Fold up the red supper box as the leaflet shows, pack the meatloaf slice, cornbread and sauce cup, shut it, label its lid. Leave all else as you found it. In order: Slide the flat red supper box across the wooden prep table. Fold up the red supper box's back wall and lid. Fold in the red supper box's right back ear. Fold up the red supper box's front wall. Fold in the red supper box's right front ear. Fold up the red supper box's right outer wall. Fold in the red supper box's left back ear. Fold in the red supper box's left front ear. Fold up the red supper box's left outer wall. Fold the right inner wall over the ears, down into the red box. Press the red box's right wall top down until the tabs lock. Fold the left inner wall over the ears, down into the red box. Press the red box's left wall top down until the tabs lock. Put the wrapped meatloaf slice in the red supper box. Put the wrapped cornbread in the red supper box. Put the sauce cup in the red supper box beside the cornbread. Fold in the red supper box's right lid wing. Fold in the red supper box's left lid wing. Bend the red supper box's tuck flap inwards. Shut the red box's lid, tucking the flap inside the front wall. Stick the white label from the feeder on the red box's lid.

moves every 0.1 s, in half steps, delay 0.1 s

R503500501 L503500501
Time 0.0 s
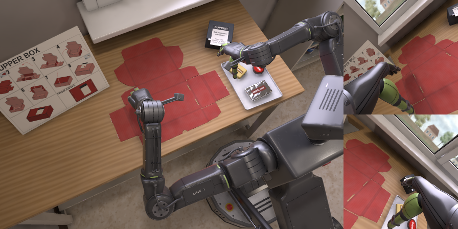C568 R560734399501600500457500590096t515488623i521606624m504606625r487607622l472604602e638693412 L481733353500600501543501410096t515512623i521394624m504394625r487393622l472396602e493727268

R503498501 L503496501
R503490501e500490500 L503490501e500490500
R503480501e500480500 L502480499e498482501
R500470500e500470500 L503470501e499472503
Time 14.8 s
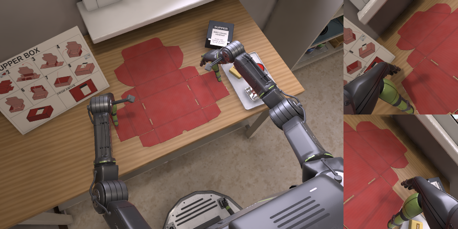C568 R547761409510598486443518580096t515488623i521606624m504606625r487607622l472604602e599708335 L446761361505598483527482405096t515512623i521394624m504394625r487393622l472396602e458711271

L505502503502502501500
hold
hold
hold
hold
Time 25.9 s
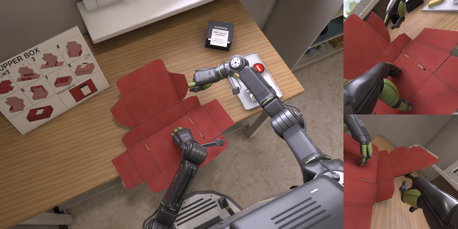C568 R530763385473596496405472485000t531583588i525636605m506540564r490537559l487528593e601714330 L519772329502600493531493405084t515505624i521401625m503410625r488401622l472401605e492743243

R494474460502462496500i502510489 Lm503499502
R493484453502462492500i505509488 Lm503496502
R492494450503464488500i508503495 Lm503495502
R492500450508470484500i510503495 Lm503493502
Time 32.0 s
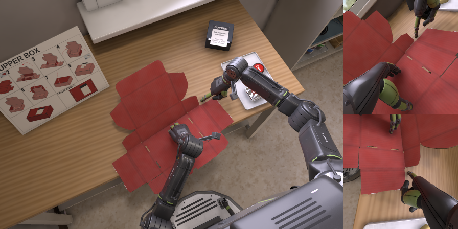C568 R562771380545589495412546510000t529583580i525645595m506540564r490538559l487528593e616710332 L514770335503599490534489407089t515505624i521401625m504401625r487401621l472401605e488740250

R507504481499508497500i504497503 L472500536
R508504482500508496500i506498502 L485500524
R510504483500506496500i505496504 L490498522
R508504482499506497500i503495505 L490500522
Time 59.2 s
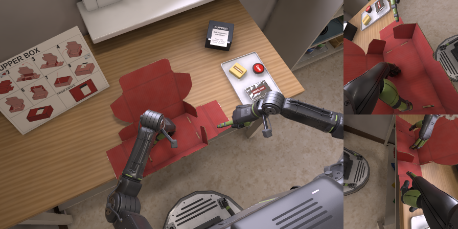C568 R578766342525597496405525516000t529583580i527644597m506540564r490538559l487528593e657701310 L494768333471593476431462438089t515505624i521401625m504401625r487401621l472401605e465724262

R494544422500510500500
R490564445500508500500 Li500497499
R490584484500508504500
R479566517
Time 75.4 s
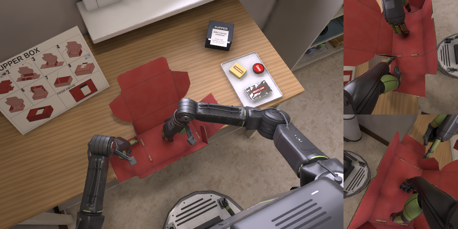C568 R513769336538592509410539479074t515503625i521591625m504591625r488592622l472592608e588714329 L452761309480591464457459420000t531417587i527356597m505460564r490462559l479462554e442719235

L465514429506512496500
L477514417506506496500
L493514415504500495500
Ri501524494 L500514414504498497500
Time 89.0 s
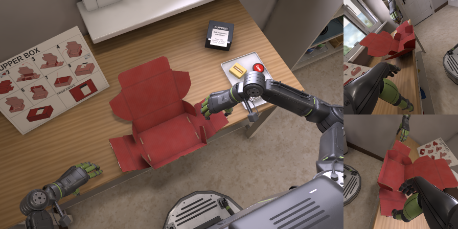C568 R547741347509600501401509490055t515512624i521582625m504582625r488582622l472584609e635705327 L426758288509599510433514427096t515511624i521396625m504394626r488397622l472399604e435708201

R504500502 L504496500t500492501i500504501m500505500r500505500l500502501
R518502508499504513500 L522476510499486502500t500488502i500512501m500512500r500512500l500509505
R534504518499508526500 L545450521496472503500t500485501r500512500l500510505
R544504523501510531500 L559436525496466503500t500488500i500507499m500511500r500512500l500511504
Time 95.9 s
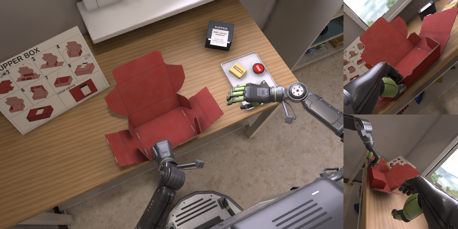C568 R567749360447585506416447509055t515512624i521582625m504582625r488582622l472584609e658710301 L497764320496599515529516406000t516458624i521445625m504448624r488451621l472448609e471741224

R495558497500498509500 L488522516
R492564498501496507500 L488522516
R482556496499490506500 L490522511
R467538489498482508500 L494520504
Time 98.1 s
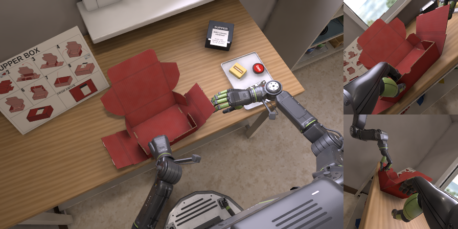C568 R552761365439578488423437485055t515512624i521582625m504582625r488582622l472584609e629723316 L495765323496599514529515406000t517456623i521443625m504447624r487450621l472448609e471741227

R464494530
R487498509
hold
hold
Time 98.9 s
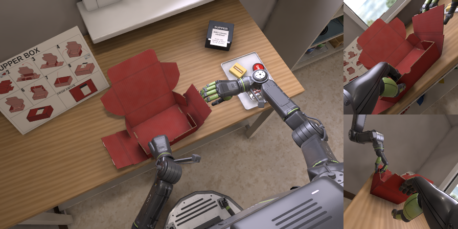C568 R538755366434573481430431479055t515512624i521582625m504582625r488582622l472584609e619722320 L495765323496599514529515406000t517456623i521443625m504447624r487450621l472448609e471741227

R452476471497492505500
R454486472498492504500
R455498473500492500500
R459510474501492498500
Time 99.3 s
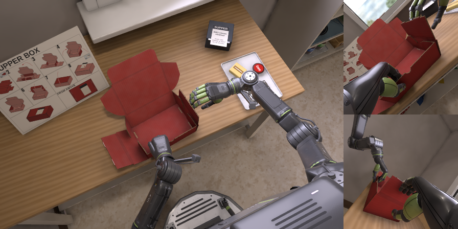C568 R529751360433571476433429477055t515512624i521581625m504582625r488582622l472584609e615724320 L495765323496599514529515406000t517456623i521443625m504447624r487450621l472448609e471741227

R462518478503492495500
R464524479506494487500i501503501e485496508
R471522482510494478500
R479518488512496470500i501503501
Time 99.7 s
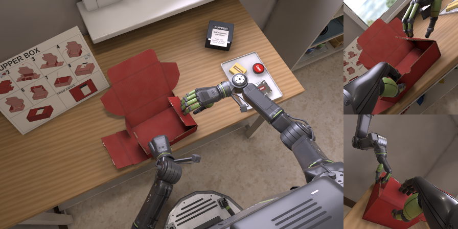C568 R521755355440576475430435471055t515512624i521581625m504582625r488582622l472584609e611723322 L495765323496599514529515406000t517456623i521443625m504447624r487450621l472448609e471741227

R484514492513496467500i500502500
R485512493515496467500
R487512494515496467500
R488514492512496470500
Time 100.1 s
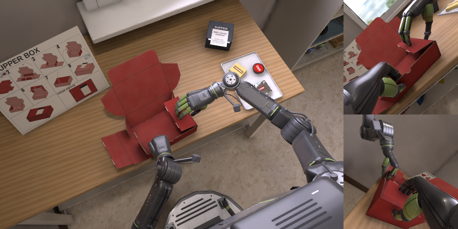C568 R519757354459590482418456463055t515512624i521582626m504581624r488582622l472584609e611719326 L495765323496599514529515406000t517456623i521443625m504447624r487450621l472448609e471741227

R492516494507496479500
Rm500503501
hold
Rm500504502
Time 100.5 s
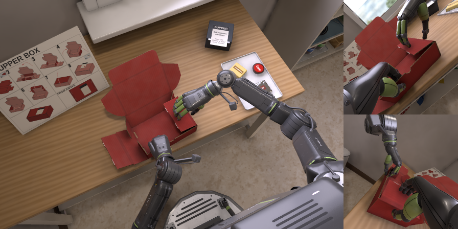C568 R518756354468594485415465460054t515512624i521582625m504580624r488582622l472584609e610717328 L495765323496599514529515406000t517456623i521443625m504447624r487450621l472448609e471741227

L501518498
R496514494503500495500 L501512498
R496508494m500505502 L501506498
hold
R497508496m500506502 L500506500
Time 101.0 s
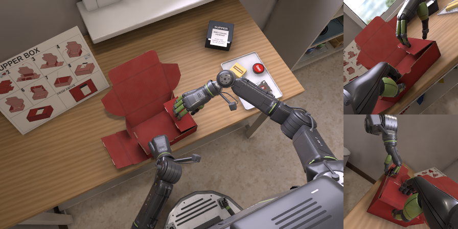C568 R518756354469594486415466460054t515512624i521582625m504580625r488582622l472584609e610716328 L495764323496599514529514405000t517456623i521443626m504446625r487450622l472448609e471741227

hold
Rm500507502
Lt501483493i499508497m500499500r499495502l500497500
Ri500499500 Lt500512501i499495500m500494500r500494500l500495500
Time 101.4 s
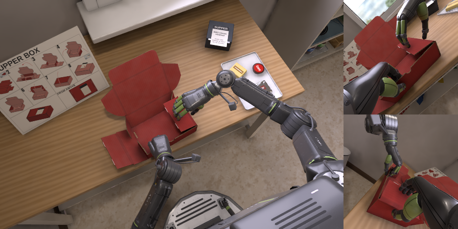C568 R518756354470594486415467460055t515512624i521583626m504580625r488582622l472584609e610716328 L495764323496599513529514405000t517456623i521443626m504446625r487449622l472447609e471741227

Rm499508502 Lt503519503i499492501r501492501l498490502
Lt508529504i500488502m501490503r501488504l498490502
Lt506530502i500488502m501488504r500488503l499489501
Lt501529500i500488502m500488504r500488503l500489501
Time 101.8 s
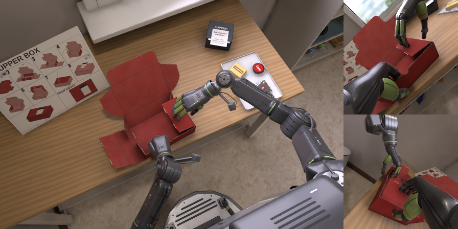C568 R518756354470594486415467459058t515512624i521582626m504587626r488582622l472584609e610716328 L495765323496599513529514405035t523482627i520431627m505435627r488436626l471436611e471741227

Rm500500501 Lt496528497i500488501m500488503r500488502l500489500
Rm500499500 Lt495527494i501488500m500488502r501488501l501489500
Rm500498500 Lt495526491i501488500m500487502r500487501l501489499
Rm500497500 Lt497520492i501488499m500487501r500487500l502489498
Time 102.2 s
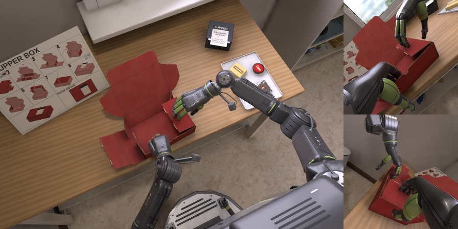C568 R518756354470594486415467459058t515512624i521582626m504586626r488582622l472584609e610716328 L495765323496599513529514405083t518516622i521416628m505420631r488421627l471421611e471741227

L501500498t498512494i500488498m500487500r500487500l502489497
Rm501496500 Li500488498m500488500r500488499l502489497
Rm501495500 Li500488497m500488499r500489498l500490497
Li501488496m500489498r499491498l499490496
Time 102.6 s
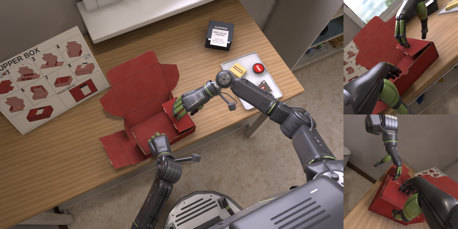C568 R517756354470594486415467459057t515512624i521582626m504585626r488582622l472584609e610716328 L495765323496599513529514405096t516528616i521399626m505402631r488404626l473406607e471741227

Ri500499499m500494499 Li501489496m500491498r499491498l498490496
Li501488495m500491497r499491497l498491495
Rm500494499 Lm500491497r500492497l498491495
Rm501494499 Li500494497m500491497r500492497l498491495
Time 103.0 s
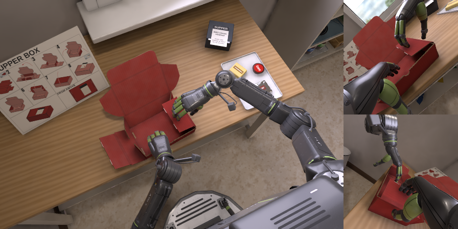C568 R517756353470594486415467459056t515512624i521581625m504584625r488582622l472584609e610716328 L495765323496599513529514405096t516528616i522387621m505392628r487395623l471396602e471741227

Ri500501501m501494500 Li500498499m499491496r500491496l499495497
Lm499491496r499491496l499497498
Lr499492496
Rm500496500 L500492500500496500500m500496499
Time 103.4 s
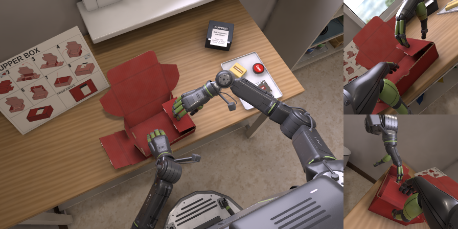C568 R517756353470594486415467459055t515512624i521581626m504581625r488582622l472584609e610716328 L495765323496599513529514405096t516528616i522385620m504381623r486384619l469391599e471741227

L491464505498482499500
L482440509496470498500
Rm500497500 L477434511496468498500
L465444514495472497500
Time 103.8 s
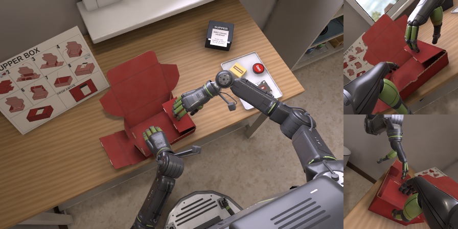C568 R518756353470594486415467459055t515512624i521582626m504581625r488582622l472584609e610716328 L492755325495599510546511412096t516528616i522385620m504380623r486382617l469390598e476741235

Ri500501500 L436464523493480497500
L414484528493490497500e461478531
L402492530493494497500
Rm499498500 L415492527495494497500
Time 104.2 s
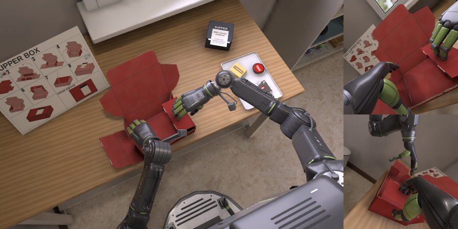C568 R517756353470594486415467459055t515512624i521582626m504581625r488582622l472584609e610717328 L475749330497600504555505417096t516528616i522385620m504380623r486382617l469390598e470737242

L454496514
L488498503500500500500
L501500498500500500500
R503506499m500499501 L501500498
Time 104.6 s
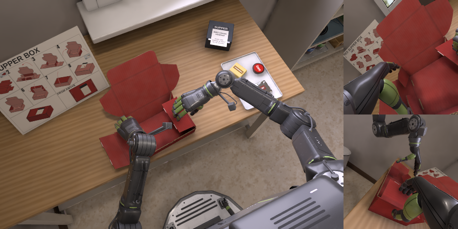C568 R518756353470594486415467459055t515512624i521583626m504581625r488582622l472584609e610716328 L469749332498600503556503417096t516528616i522385620m504380623r486382617l469390598e467736244

L499504497
Ri500499500 L495518496498502499500
L494530495496502498500
L494532493497500496500
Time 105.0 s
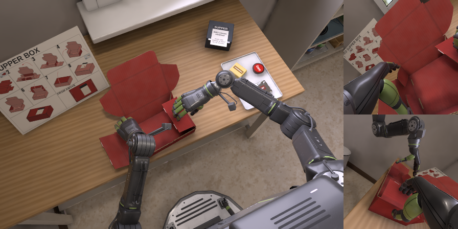C568 R518756353470594486415467459055t515512624i521582626m504581625r488582622l472584609e610716328 L468752332499600501556502417096t516528616i522385620m504380623r486382617l469390598e467736242

Rm500500501 L497528492498500499500
L503520488
L512516484502500501500m500501500
L517516482502500501500m501506501
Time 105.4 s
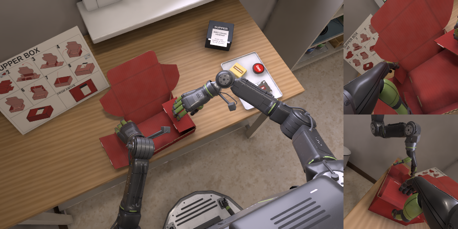C568 R518756353470594486415467459055t515512624i521582626m504581626r488582622l472584609e610717328 L469756330499600502556502417096t516528616i522385620m503375621r486382617l469390598e468737239

L517518483502502501500m502509503
Rm500500499 L516520481502502501500m503512504
L514518480502500501500m503509504
L514522480502500501500m502507504
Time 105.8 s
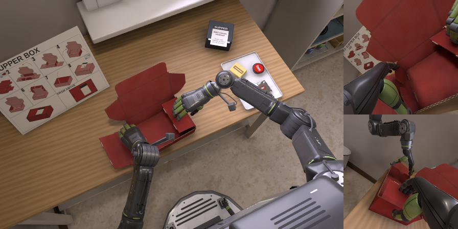C568 R518757353470595486415467459055t515512624i521582626m504582625r488582622l472584609e610717328 L471758327496600506555507417096t516528616i522385620m505381622r486382617l469390598e469739234

Rm501500500 L513524482502500501500
L514526480500500500500m501506503
L513524482498502499500m501506502
L508520488496502498500m501507503
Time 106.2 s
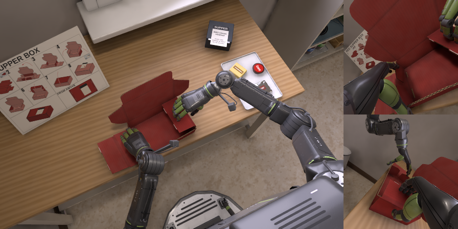C568 R518757353470595486415467459055t515512624i521582626m504582625r488582622l472584609e610717328 L473761324493599511555513418096t516528616i522385620m505376621r486382617l469390598e471741228

hold
hold
Rm500500501 Lt500502499
Lt499496502m500508503
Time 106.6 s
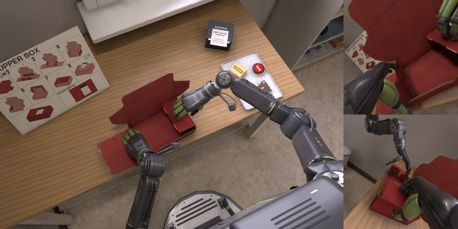C568 R518757353470595486415467459055t515512624i521582626m504582625r488582622l472584609e610717328 L474761323492599511555514418096t516528616i522385620m506375621r486382617l469390598e471741227

Lt499486506
Lt497484506
Lt497482506
hold
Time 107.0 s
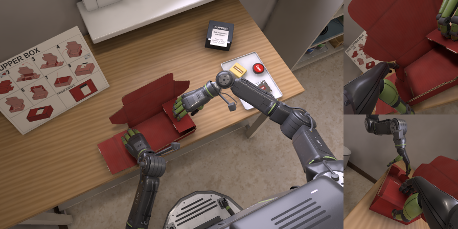C568 R518757353470595486415467459055t515512624i521582626m504582626r488582622l472584609e610717328 L474761323492599511555514417096t514513622i522385620m505375621r486382617l469390598e471741227

Lm501507503
Rm499499500 Lt498499500
Lt497505498
Lt496505498
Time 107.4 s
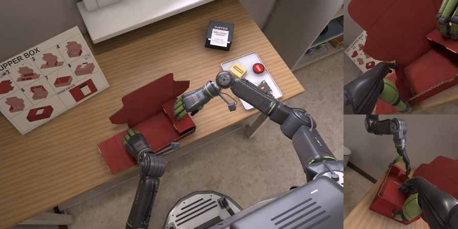C568 R518757353470595486415467459055t515512624i521582626m504582626r488582622l472584609e610717328 L474761323493599511555513417096t511509623i522385620m506374620r486382617l469390598e471741227

Lt498504499
Lt501497501
Rm500500499 Lt507507498
Lt506498502
Lt502497501
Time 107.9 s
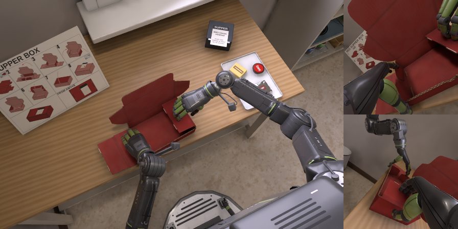C568 R518757353470595486415467459055t515512624i521582626m504582625r488582622l472584609e610717328 L474761323493599511555513418096t515515621i522385620m506374620r486382617l469390598e471741227

Lt498489503
Lt498487502
Rm500500501 Lt497488501
Lt496495500
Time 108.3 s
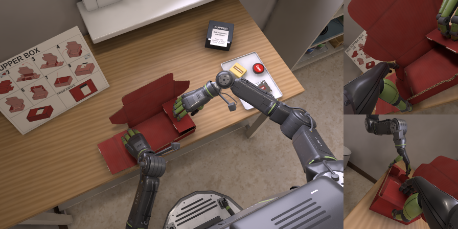C568 R518757353470595486415467459055t515512624i521582626m504582625r488582622l472584609e610717328 L474761323493599511555513418096t513503624i522385620m506374620r486382617l469390598e471741227

Lt496501499
Lt498502499
L502510496t501501499m500506503
Lt501496500m500508503
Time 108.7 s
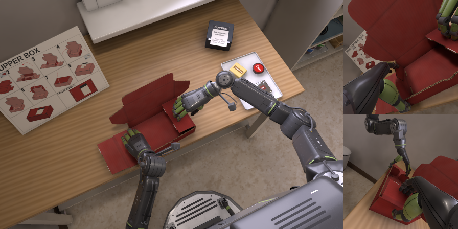C568 R518757353470595486415467459055t515512624i521582626m504582625r488582622l472584609e610717328 L474761323493599511555513418096t510505623i522385620m506374620r486382617l469390598e471741227

Lm500508504
Rm501500500 Lt501496501
R498504499501500498500t500505500i500495500m500495500r500495500l500494500
R494512495506498487500 Lt502497500
R489522490512494475500t500505500i500495500m500495500r500495500
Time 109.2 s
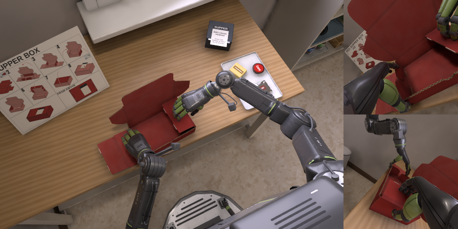C568 R518757353472595487414469459051t515514624i521579626m504581625r488580622l472581609e609716329 L474761323493599511555513417096t511503623i522385620m506374620r486382617l469390598e471741227

R491526491513492473500t500503500m500499500 Lt503498500
R494528493513490477500t501511498i500494499m500497499
R498528495510490483500t501513498i500493499m500497499
R502528496506490487500t501508499i500496499m500497500r500495500l500495500
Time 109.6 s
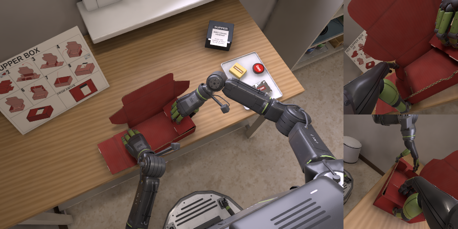C568 R517763352490599495413489451042t515519624i521575625m504577625r488577622l472579609e604714331 L474761323493599511555513417096t513503623i522385620m506374620r486382617l469390598e471741227

R501530494505488489500r500494500l500494500
R501530494506486492500t500503500i500499500
R502530496505488494500t500502500m500501500
R502528496503488495500t499500500i500501501
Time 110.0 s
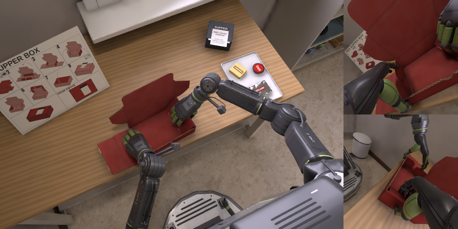C568 R518768352498600499417497444038t515521624i521573625m504575625r488571622l472573609e599713331 L474761323493599511555513417096t513503623i522385620m506374620r486382617l469390598e471741227

R504518497502492496500t499499500
Rt499498500i500501500
Rt500498500m500501500
R500502500
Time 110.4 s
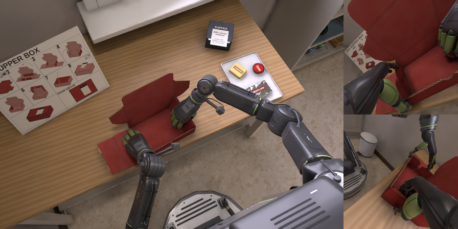C568 R518771351500600500420500440041t515520624i521575625m504576625r488571622l472573609e598714331 L474761323493599511555513417096t513503623i522385620m506374620r486382617l469390598e471741227

Rt500502500i501500500m500498500r500499500l500497500
R501502503t500505500m500496500r500495500l500495500
R503502504m500496500l500495500
R504502506499500502500t500504500m500496500r499500500l500495500
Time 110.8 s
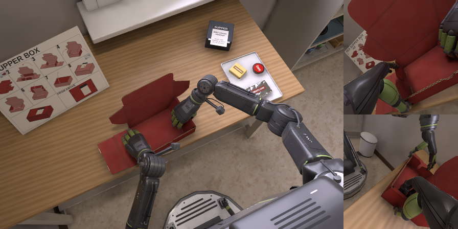C568 R518771352500600500420500440038t515522624i522576625m504574625r488569622l472568609e598714331 L474761323493599511555513417096t513503623i522385620m506374620r486382617l469390598e471741227

R506502507t500498500m500495500r500501499l500495500
R506500507499498502500t501508499i499496500m500498500r500500499l500504500
R504500506499498502500t502521494i499489498m501495498r500497499
R504500506497500501500t504533489i499482496m501491497r500496499
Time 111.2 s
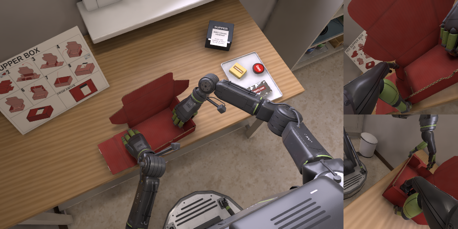C568 R519772353498600499421498439030t515528623i521573625m504572625r488569621l472569609e598714331 L474761323493599511555513417096t514503623i522385620m506374620r486382617l469390598e471741227

R504500506496500503500t503528489r500496499
R500500504t502526490i500482496m500490498r500496499l500498500
R500500504499500502500i499482495m500489497l500497500
R502500505499498502500t502525490i499481495l500496500
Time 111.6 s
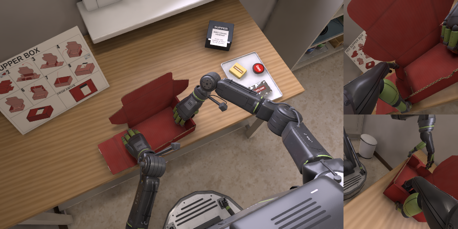C568 R520772355497600497421496439020t516534622i521569625m504568625r487566621l472569609e598713331 L474761323493599511555513417096t514503623i522385620m505374620r486382617l469390598e471741227

R504500506t502527489i499482495m500489497l500496500
Ri500483495r501497500l500496500 Lt497497500
Lt495496499
R498500499t503523490i499484495m500492498r500499500l501497500 Lt495495499
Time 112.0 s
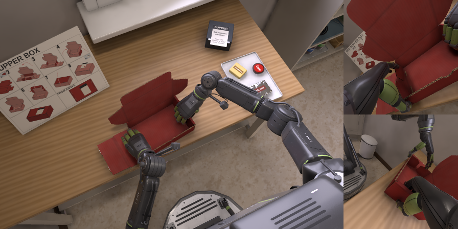C568 R521772356496600497421495439004t516542620i521562624m504561623r488563620l472565609e598713331 L474761323493599511555513417096t512501623i522385620m505373620r486382617l469390598e471741227

Ri499485495m500493498r500498500l500497500
Rt501519491 Lt500497500
Rt501520491i500483494m501492497l500498500 Lt504498501m499508504
Rt501521490m501492497r500499500l500498500
